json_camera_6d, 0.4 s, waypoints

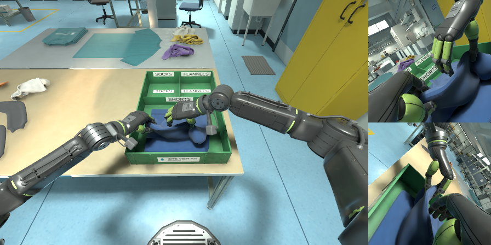R -18 11 624, -13 46 88, -98 -18 -5, 63, tips 15 6 124, 21 84 125, 3 84 125, -13 85 122, -28 87 110. L -135 26 633, 32 38 87, -38 89 -26, 0, tips 18 -47 122, 21 -65 127, 4 -52 123, -12 -51 122, -28 -53 109. Base. Head 0 50. Camera 1424, 0 -64 -77
{"right": {"position": [-0.018, 0.011, 0.624], "rotation": [-0.129, 0.868, -0.479, -0.983, -0.175, -0.053], "gripper": 0.063, "thumb": [0.015, 0.006, 0.124], "index": [0.021, 0.084, 0.125], "middle": [0.003, 0.084, 0.125], "ring": [-0.013, 0.085, 0.122], "little": [-0.028, 0.087, 0.110]}, "left": {"position": [-0.135, 0.026, 0.633], "rotation": [0.871, 0.244, -0.427, -0.376, 0.891, -0.257], "gripper": 0.000, "thumb": [0.018, -0.047, 0.122], "index": [0.021, -0.065, 0.127], "middle": [0.004, -0.052, 0.123], "ring": [-0.012, -0.051, 0.122], "little": [-0.028, -0.053, 0.109]}, "base": [0.000, 0.000, 0.000], "head": [0.001, 0.872]}

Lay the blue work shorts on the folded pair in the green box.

{"right": {"position": [0.006, -0.011, 0.584], "rotation": [-0.304, 0.829, -0.469, -0.948, -0.311, 0.066], "gripper": 0.073, "thumb": [0.015, 0.002, 0.124], "index": [0.021, 0.090, 0.125], "middle": [0.004, 0.090, 0.125], "ring": [-0.013, 0.091, 0.122], "little": [-0.028, 0.092, 0.108]}, "left": {"position": [-0.135, 0.026, 0.632], "rotation": [0.870, 0.244, -0.428, -0.375, 0.891, -0.256], "gripper": 0.000, "thumb": [0.020, -0.075, 0.106], "index": [0.020, -0.037, 0.116], "middle": [0.004, -0.047, 0.121], "ring": [-0.012, -0.051, 0.122], "little": [-0.028, -0.053, 0.109]}, "base": [0.000, 0.000, 0.000], "head": [0.000, 0.872]}
